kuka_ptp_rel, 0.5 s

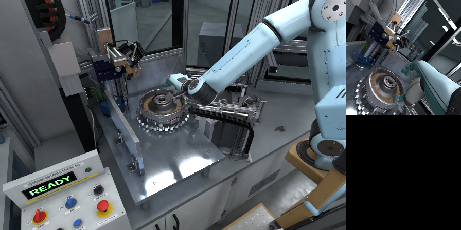R joints -27 20 30 119 78 -61 -49, 700 300 250, 51 -4 -86, 86 -6 51, 66, tips 15 6 124, 24 88 125, 7 87 125, -10 40 66, -21 39 59. Torso joints 667. Camera 64 657 727, 67 -38 -64, -50 -87 0

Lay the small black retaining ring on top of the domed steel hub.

PTP_REL {A1 -0.17, A2 0.12, A3 -0.01, A4 -0.04, A5 -0.05, A6 -0.35, A7 -0.19}
